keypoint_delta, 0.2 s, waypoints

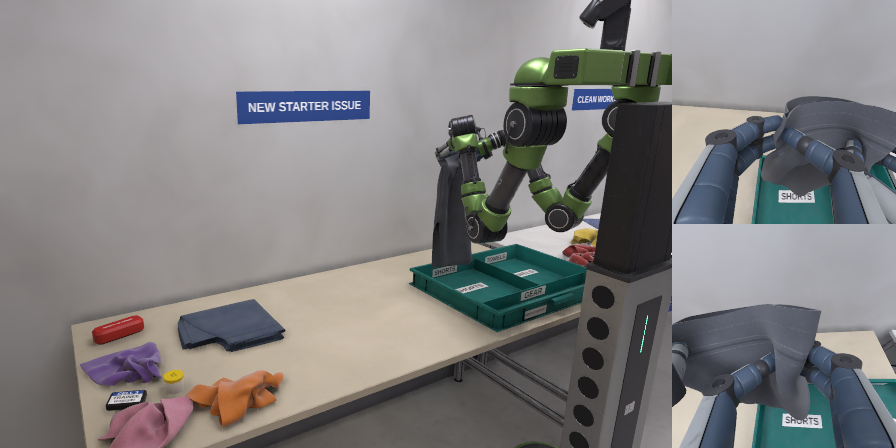R 496 298 1908, -49 58 65, 82 5 58, 1, tips 0 -8 141, 12 9 144, -12 11 144. L 407 271 1854, -36 58 73, 88 -4 47, 0, tips 0 6 140, 12 -10 144, -12 -10 144. Base. Camera 815, 0 28 96, 100 0 0

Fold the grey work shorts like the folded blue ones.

R496486507501496506494495501t500523486i500480490m500479490 L496486507499495503499495503t500479488i500520491m500520490 B500500500
